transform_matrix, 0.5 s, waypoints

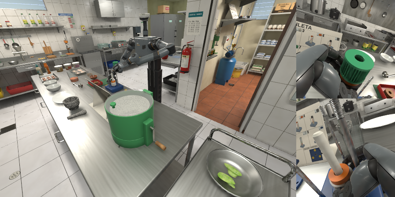R 581 -29 89, 17 80 -57, 98 -21 0, 59, tips 18 10 124, 27 85 125, 6 84 125, -14 43 57. L 584 111 284, 15 -80 -57, -98 -19 0, 49, tips 17 -13 123, 26 -79 125, 6 -78 125, -14 -43 56. Base. Camera 1233 1224 656, -60 -62 -51, -70 71 -3
right matrix: 0.121 0.977 0.174 0.581 0.556 -0.211 0.804 -0.029 0.822 0.000 -0.569 0.089; gripper: 0.059; thumb: 0.018 0.010 0.124; index: 0.027 0.085 0.125; middle: 0.006 0.084 0.125; ring: -0.014 0.043 0.057
left matrix: 0.112 -0.982 0.154 0.584 -0.564 -0.190 -0.804 0.111 0.818 0.003 -0.575 0.284; gripper: 0.049; thumb: 0.017 -0.013 0.123; index: 0.026 -0.079 0.125; middle: 0.006 -0.078 0.125; ring: -0.014 -0.043 0.056
base: 0.000 0.000 0.000

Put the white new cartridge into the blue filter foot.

right matrix: 0.120 0.979 0.166 0.574 0.559 -0.205 0.803 -0.064 0.820 -0.003 -0.572 0.089; gripper: 0.070; thumb: 0.017 0.003 0.123; index: 0.027 0.090 0.125; middle: 0.006 0.089 0.125; ring: -0.013 0.040 0.066
left matrix: 0.111 -0.983 0.148 0.583 -0.565 -0.185 -0.804 0.009 0.818 0.006 -0.576 0.284; gripper: 0.035; thumb: 0.019 -0.034 0.120; index: 0.027 -0.068 0.123; middle: 0.004 -0.067 0.122; ring: -0.013 -0.043 0.056
base: 0.000 0.000 0.001
